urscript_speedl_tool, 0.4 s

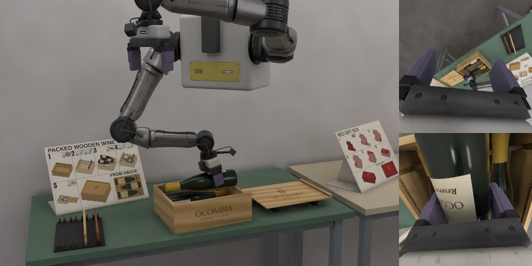R 49 599 1870, 21 97 9, 38 0 -93, 74. L -128 86 1247, 0 100 0, -85 0 52, 94. Base. Camera 748, -1 21 98, 100 2 0

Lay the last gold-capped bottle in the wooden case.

speedl(in_tool([-0.027, -0.001, 0.130, 0.00, -0.01, 0.00]), a=5) # right
rq_move(79) # right
speedl(in_tool([0.000, 0.000, 0.000, 0.00, 0.00, 0.00]), a=5) # left
rq_move(0) # left
set_base([0.000, 0.000, 0.000])
